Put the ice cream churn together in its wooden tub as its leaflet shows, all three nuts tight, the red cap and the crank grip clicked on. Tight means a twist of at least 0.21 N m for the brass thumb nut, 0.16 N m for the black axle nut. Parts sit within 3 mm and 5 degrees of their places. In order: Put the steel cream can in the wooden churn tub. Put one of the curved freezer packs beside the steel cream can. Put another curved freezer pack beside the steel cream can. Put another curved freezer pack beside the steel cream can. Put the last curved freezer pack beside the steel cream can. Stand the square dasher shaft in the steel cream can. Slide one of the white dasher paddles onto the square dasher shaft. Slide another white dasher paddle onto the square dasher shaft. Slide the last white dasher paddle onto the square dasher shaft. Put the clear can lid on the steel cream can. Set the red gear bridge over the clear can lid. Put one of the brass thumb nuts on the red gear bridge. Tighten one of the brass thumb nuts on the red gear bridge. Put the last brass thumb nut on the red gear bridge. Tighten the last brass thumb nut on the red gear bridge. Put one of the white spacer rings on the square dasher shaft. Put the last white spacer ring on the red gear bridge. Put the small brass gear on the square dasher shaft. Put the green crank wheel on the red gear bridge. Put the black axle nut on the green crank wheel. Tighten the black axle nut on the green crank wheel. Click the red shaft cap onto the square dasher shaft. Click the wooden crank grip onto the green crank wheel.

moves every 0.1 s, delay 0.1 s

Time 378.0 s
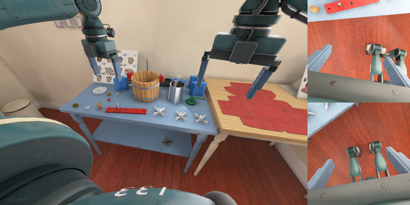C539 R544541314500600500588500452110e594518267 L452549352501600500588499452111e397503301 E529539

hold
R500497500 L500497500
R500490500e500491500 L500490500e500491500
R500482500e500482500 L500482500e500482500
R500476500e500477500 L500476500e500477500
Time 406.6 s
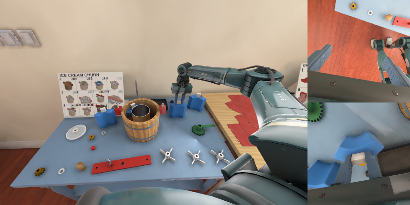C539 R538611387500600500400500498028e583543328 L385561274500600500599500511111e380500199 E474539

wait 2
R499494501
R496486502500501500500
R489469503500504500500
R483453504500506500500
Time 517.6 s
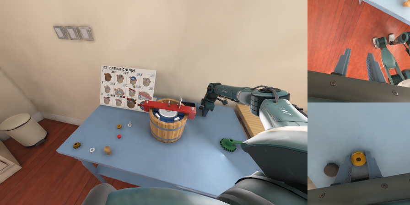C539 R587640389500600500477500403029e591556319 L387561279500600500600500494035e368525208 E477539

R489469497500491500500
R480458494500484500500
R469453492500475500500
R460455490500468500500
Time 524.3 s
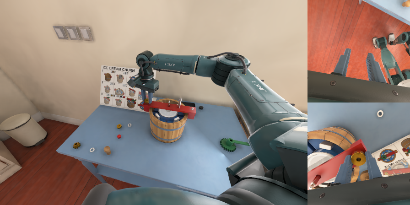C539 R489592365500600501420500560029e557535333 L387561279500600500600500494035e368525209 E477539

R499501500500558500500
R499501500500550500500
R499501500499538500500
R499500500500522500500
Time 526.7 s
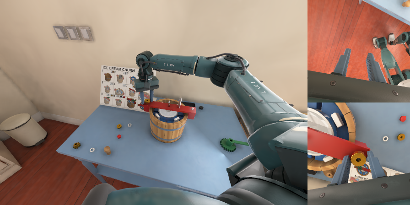C539 R489593365500600500410500456037e557535333 L387561279500600500600500494035e368525209 E477539

R500501500500441500500
R500501500500441500500
R500500500500441500500
R500500500500441500500e502498499
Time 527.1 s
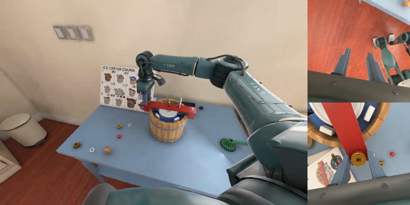C539 R489593365500600500475500403037e557537333 L387561279500600500600500494035e368525208 E477539

R500500500500441501500
R500500500500442501500
R500500500500442500500
R500500500500441500500
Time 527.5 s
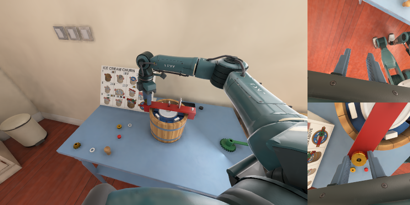C539 R489593365500600500558500418037e557537333 L387561279500600500600500494035e368525208 E477539

R500500500500441500500
R501500500500441500500
R501500500500441500500
R500500500500441501500
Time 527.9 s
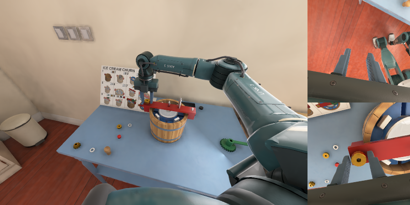C539 R489593365500600500600500491037e557538333 L387561279500600500600500494035e368525208 E477539

R500500500500441501500e500497500
R500500500501446500500
R500499501501456500500
R500500500500470500482
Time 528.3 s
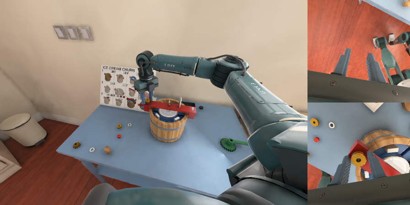C539 R489592365500600501575500566037e558537333 L387560279500600500600500494035e368525208 E477539

R500501500500486500500
hold
hold
hold
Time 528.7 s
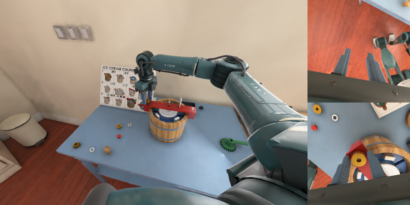C539 R489592365500600500561500580032e558537333 L387560279500600500600500494035e368525209 E477539

hold
hold
hold
R500500500500508500500
R500500500500522500500
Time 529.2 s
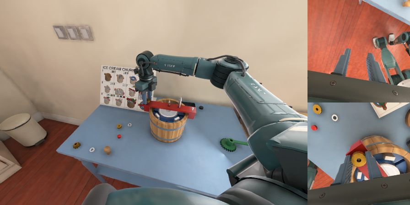C539 R489592365500600500562500579029e557537333 L387561279500600500600500494035e368525209 E477539

R500500500500537500500
R500500500499549500500
R500500500499556500500
R500500500500558500500
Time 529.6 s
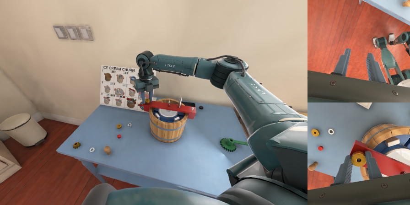C539 R489592365500600500595500531029e557537333 L387561279500600500600500494035e368525209 E477539

R500500500500559500500
R500500500500559500500
R500500500500559500500
R499500500500559500500e499496500
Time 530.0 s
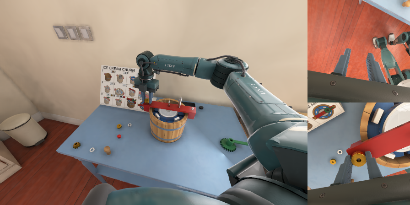C539 R489593365500600500585500448029e558537333 L387561279500600500600500494035e368525209 E477539

R499500500499559500500
R499500500499559500500
R499500500500559500500
R499500500500559500500
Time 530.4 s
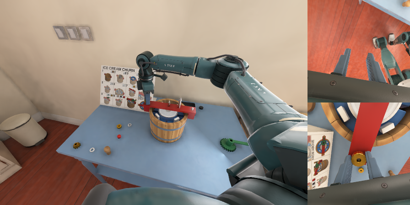C539 R489593365500600500515500401029e557536333 L387561279500600500600500494035e368525209 E477539

R499500500500559500500
R499500500500559500500
R499500501500559500500
R499500501500559500500e499497500
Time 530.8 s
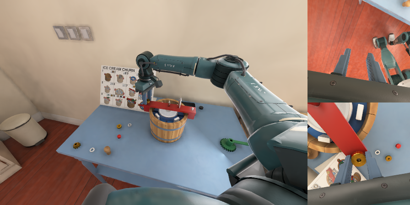C539 R489593365500600500435500424029e557536333 L387561279500600500600500494035e368525209 E477539

R499500501500559500500
R499500501500559500500
R499500501500559500500
R499500501500559500500
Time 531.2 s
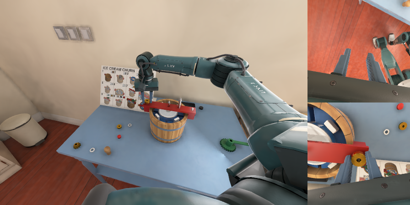C539 R489593365500600500400500501029e557536333 L387561279500600500600500494035e368525208 E477539

R500500501500559500500e499496500
R500500501500559500500
R500500501500559500500
R500500501500559500500
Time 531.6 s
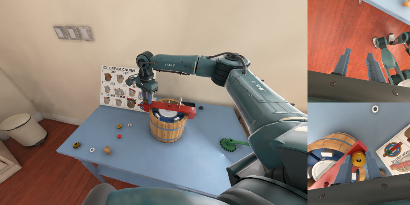C539 R489593365500600500436500577029e557535333 L387561279500600500600500494035e368525209 E477539

R500500501500554500500
R500500501499544500500
R500500501499530500500
R500500501500514500500
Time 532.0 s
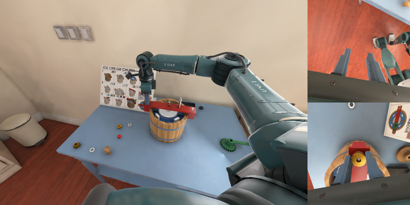C539 R489593365500600500502500600029e557534333 L387561279500600500600500494035e368525209 E477539

hold
hold
R500500501500500500514
R500500501500500500508
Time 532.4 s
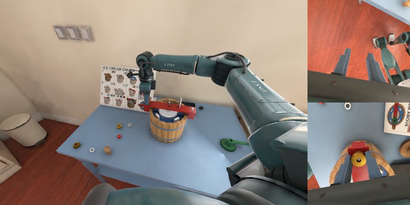C539 R489593365500600500509500600029e557534333 L387561279500600500600500494035e368525209 E477539

hold
hold
R500500499500497500500
R500500499500485500500
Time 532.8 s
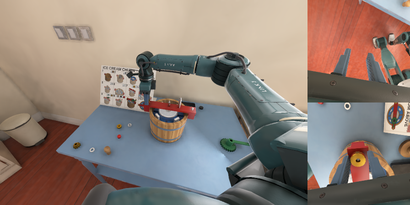C539 R489593365500600500509500600037e557534333 L387561279500600500600500494035e368525209 E477539

R500500500500471500500
R500500500500457500500
R500500500500447500500
R500500500500442500500e499498500
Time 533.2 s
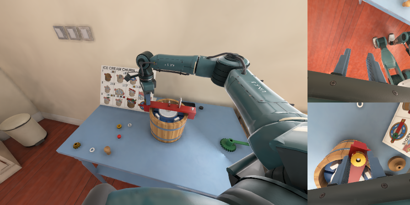C539 R489593365500600500461500592037e557535333 L387561279500600500600500494035e368525208 E477539

R500500500500441500500
R500500500500441500500
R500500500500441501500
R500500500500441501500
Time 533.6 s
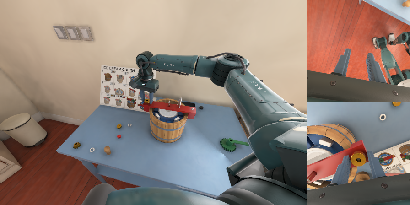C539 R489593365500600500405500530037e557535333 L387561279500600500600500494035e368525208 E477539

R500500500501442500500
R499500500501442500500
R499500500500441500500
R500500500500441500500
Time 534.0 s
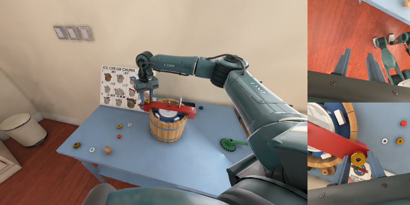C539 R489593365500600500415500447037e557536333 L387561279500600500600500494035e368525208 E477539

R500500500500441501500e501499500
R500500500500441501500
R500500500500441500500
R501501500500441500500
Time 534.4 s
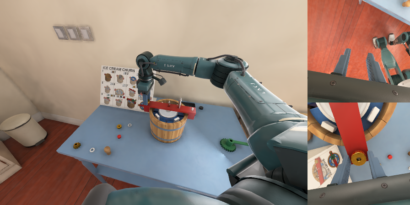C539 R489593365500600500486500401037e557537333 L387561279500600500600500494035e368525208 E477539

R500500500500441500500
R500500500500442500500
R500500500500442500500
R501500500500441500500
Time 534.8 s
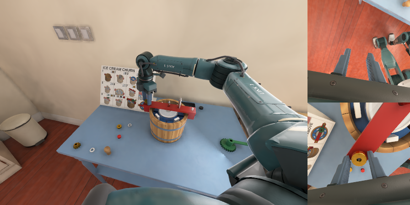C539 R489593365500600500566500425037e557538333 L387561279500600500600500494035e368525208 E477539

R501500500500441500500e500499500
R500500500500441500500
R500500500500441501500
R500500500500441501500
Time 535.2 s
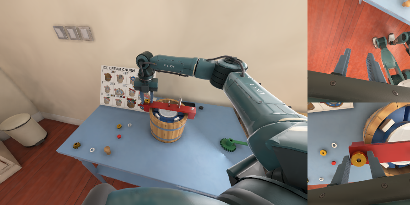C539 R489593365500600500600500502037e557537333 L387561279500600500600500494035e368525208 E477539

R500500500500443500500
R500500500500451500500
R500500500500462500482
R500500500500478500500
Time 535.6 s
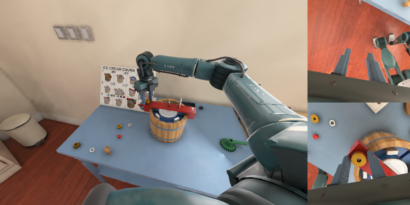C539 R489593365500600500571500571037e557538333 L387561279500600500600500494035e368525208 E477539

R500500500e499495500
Re500497500
R500500500500503500500
R500500500500515500500
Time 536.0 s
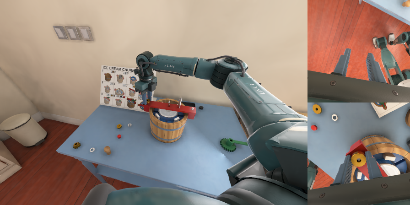C539 R489593365500600500561500579029e557537333 L387561279500600500600500494035e368525209 E477539

R500500500500529500500
R500500500500544500500
R500500500500554500500
R500500500500558500500
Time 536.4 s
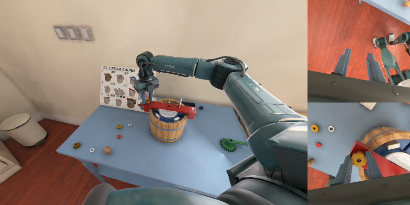C539 R489593365500600500592500540029e557538333 L387561279500600500600500494035e368525208 E477539

R500500500500558499500
R500500500500559499500
R499500500500559500500e499496500
R499500500500559500500
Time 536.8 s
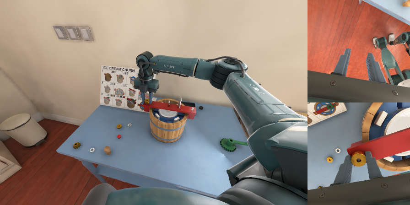C539 R489593365500600500590500457029e557538333 L387561279500600500600500494035e368525208 E477539

R499500500500559500500
R499500500500559500500
R499500500499559500500
R499500500500559500500
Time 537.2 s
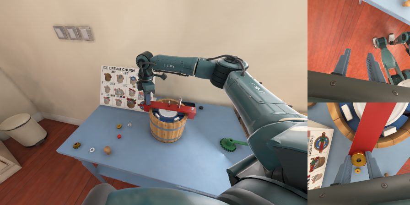C539 R489593365500600500525500403029e557537333 L387561279500600500600500494035e368525209 E477539

R499500500500559500500
R499500501500559500500
R499500501500559500500e499497500
R499500501500559500500
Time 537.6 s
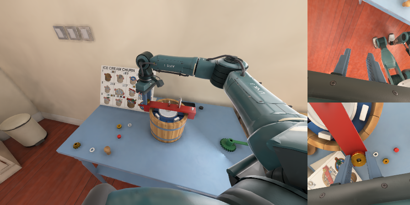C539 R489593365500600500443500418029e557537333 L387561279500600500600500494035e368525209 E477539

R499500501500559500500
R499500501500559500500
R499500501500559500500
R499500501500559500500
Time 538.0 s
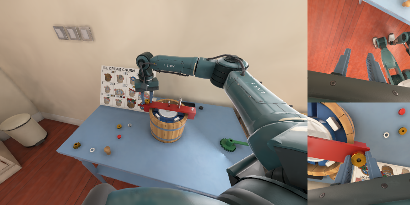C539 R489594365500600500400500491029e557536333 L387561279500600500600500494035e368525209 E477539

R499500501500559500500
R500500501500559500500e499495500
R500500501500559499500
R500500501500559499500
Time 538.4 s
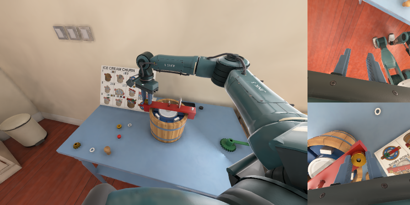C539 R489593365500600500428500570029e557535333 L387561279500600500600500495035e368525209 E477539

R500500501500557500500
R500500501500549500500
R500500501500538500500
R500500501500522500500
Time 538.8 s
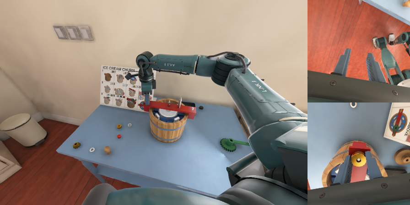C539 R489593365500600500497500600029e557534333 L387561279500600500600500494035e368525209 E477539

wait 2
R500500501500500500500
hold
R500500501500500500514
R500500501500499500508
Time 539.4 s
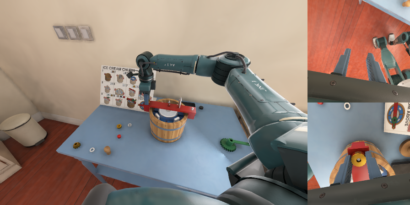C539 R489593365500600500510500599029e557534333 L387561279500600500600500494035e368525209 E477539

hold
hold
R500500499500498500500
R500500500500486500500
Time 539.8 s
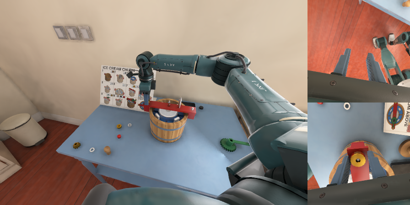C539 R489593366500600500510500600037e557534333 L387561279500600500600500494035e368525209 E477539

R500500500500471500500
R500501500500456500500
R500501500500446500500
R500500500500442500500
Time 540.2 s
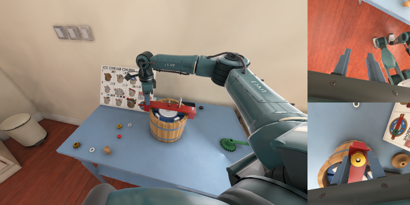C539 R489593365500600500471500596037e557535333 L387561279500600500600500494035e368525209 E477539

R500500500500441500500
R500500500500441500500e499497500
R500500500500441500500
R499499500500441500500
